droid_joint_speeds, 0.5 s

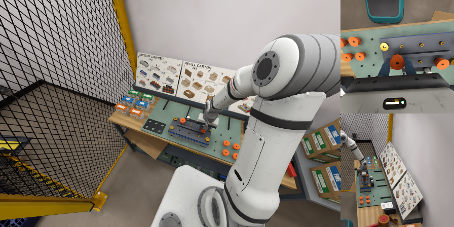R joints -24 24 129 -2 27 20, 424 160 934, 0 -1 -100, -10 99 -1, 37. Torso joints 549. Base. Camera -9 184 1573, 55 28 -79, 46 -89 0

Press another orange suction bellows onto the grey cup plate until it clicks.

[-0.53, 0.14, -0.22, 0.00, 0.08, 0.52, 1.00, 0.000, 0.000, 0.000, 0.000]
